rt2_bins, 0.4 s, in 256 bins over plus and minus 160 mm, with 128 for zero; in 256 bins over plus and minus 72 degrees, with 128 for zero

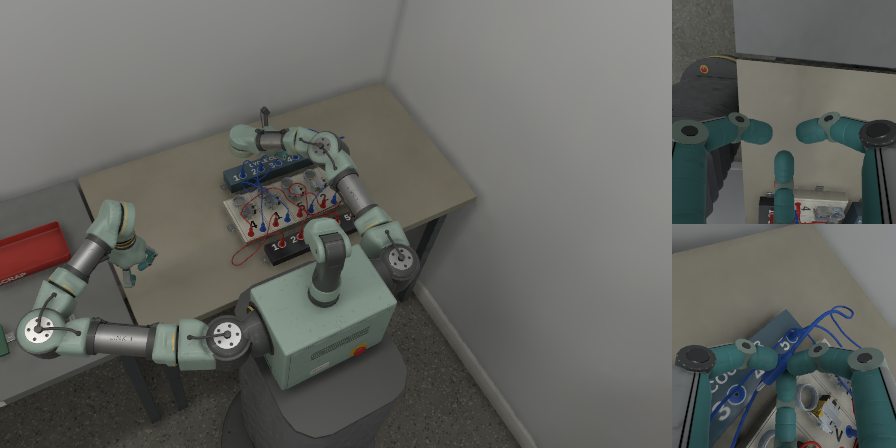R 683 -260 136, 26 -77 -58, -92 -38 9, 9, tips 0 -15 132, 8 7 131, -9 7 131. L 393 329 186, 0 0 -100, 81 58 0, 24, tips 0 20 133, 17 -10 132, -17 -10 133. Base. Camera -447 385 1540, 45 -36 -81, -49 -86 11

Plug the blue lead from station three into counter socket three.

0 128 128 129 128 128 128 255 128 128 128 128 128 128 128 128 128 128 128 128 128 128 128 212 128 128 128 128 128 128 128 128 128 128 128 128
